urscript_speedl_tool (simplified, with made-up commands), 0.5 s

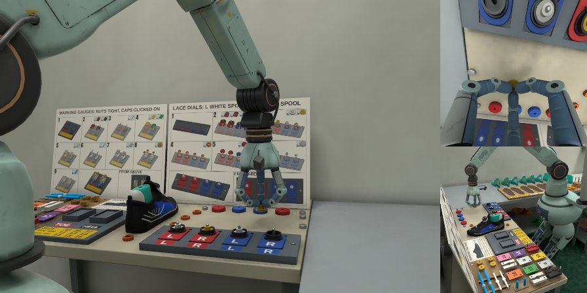R 86 217 774, 0 100 1, -79 0 61, 7, tips 0 -12 132, 10 6 132, -11 5 132. Base. Camera 265, 0 10 100, 100 4 0

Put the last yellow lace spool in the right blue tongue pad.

speedl(in_tool([0.141, -0.127, -0.026, 0.00, 0.00, 0.00]), a=5)
rq_move(255)
set_thumb([0.000, 0.000, 0.000])
set_index([0.000, 0.000, 0.000])
set_middle([0.000, 0.000, 0.000])
set_base([0.000, 0.000, 0.000])
